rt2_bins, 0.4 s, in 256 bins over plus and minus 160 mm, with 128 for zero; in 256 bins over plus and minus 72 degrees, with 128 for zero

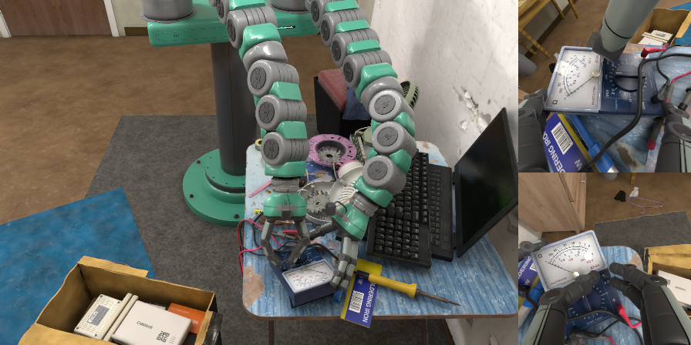R 917 -12 87, 57 -11 -82, -17 -99 2, 13, tips 0 -16 146, 12 15 146, -12 14 147. L 915 73 52, 32 -63 -71, -95 -17 -28, 126, tips 0 86 139, 12 -81 142, -12 -83 142. Camera 1451 -160 808, -75 13 -65, 18 98 -1

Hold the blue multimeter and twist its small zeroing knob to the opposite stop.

0 131 127 118 128 128 127 253 128 133 128 128 123 128 128 123 128 128 128 128 128 128 128 0 128 128 128 128 128 128 128 128 128
